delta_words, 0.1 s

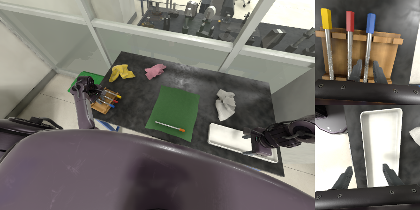R 445 624 101, 0 100 0, 29 0 96, 71. L -398 727 418, 0 100 1, -44 0 -90, 25. Base. Head 15 62. Camera 1558, 0 88 47, 100 0 0

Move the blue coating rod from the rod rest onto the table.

R right 0 L right 0 close 6
